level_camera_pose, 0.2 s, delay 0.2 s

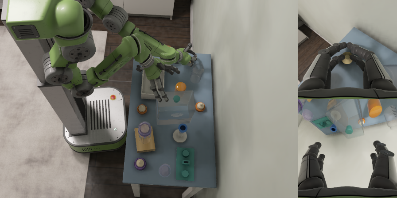R 100 1094 571, 59 76 -28, 37 5 93, 126, tips 18 -74 147, 18 74 147, -18 74 147, -18 -74 147. L 264 1369 895, 61 67 41, 56 -1 -83, 0, tips 18 5 147, 18 -9 147, -18 -14 147, -18 14 147. Base. Camera 1407, 1 91 42, 100 -1 0
R525774393559576472537505593126t500500500i500500500m500500500r500500500 L566842474561567541556499417000t500500500i500500500m500500500r500500500 B500500500

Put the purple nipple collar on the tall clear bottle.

R528774390559575470537508592111t500511500i500489500m500489500r500511500 L566840474561567541556499417000t500494497i500505497m500506498r500494498
